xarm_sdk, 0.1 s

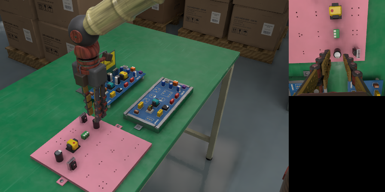R 745 269 80, -1 -1 -100, 98 18 -1, 31. Camera 169 679 659, 53 -60 -60, -74 -67 1
arm.set_servo_cartesian([744.8, 268.6, 80.3, -179.5, 0.3, 100.1])
arm.set_gripper_position(199)

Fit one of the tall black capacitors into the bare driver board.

arm.set_servo_cartesian([746.2, 269.7, 71.1, -180.1, 0.5, 100.1])
